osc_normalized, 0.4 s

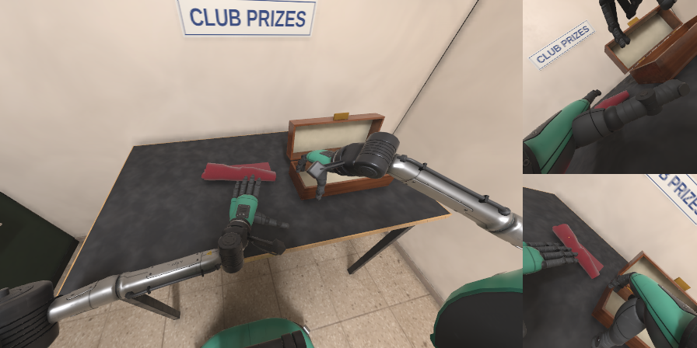R 450 -230 149, 9 1 -100, 99 14 9, 89, tips 14 -5 124, 24 98 126, 6 98 125, -10 41 66, -21 39 60. L 469 -64 23, 49 -16 -85, -81 26 -52, 96, tips 123 -8 35, 27 -143 96, 5 -154 102, -18 -145 97, -40 -123 85. Base. Camera 138 -17 518, 69 -16 -70, -19 -98 2

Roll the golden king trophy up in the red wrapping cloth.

[0.000, 0.000, 0.000, 0.000, 0.000, 0.000, -0.84, 0.000, 0.000, 0.000, 0.000, 0.000, 0.000, 0.000, 0.000, 0.000, 0.000, 0.000, 0.000, 0.000, 0.000, 0.000, 0.000, 0.000, 0.000, 0.000, 0.000, 0.000, -1.00, 0.000, 0.000, 0.000, 0.000, 0.000, 0.000, 0.000, 0.000, 0.000, 0.000, 0.000, 0.000, 0.000, 0.000, 0.000, 0.260, 0.000, 0.000]
